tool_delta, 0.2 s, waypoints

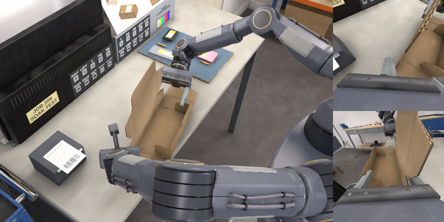R 31 815 803, -30 33 -89, -95 2 32, 93. L -119 829 588, -11 70 71, 99 0 15, 0. Base. Camera 875, 2 74 68, 100 -3 0

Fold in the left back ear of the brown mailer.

R491499504498499498499 L503501507501500500500 B500500500
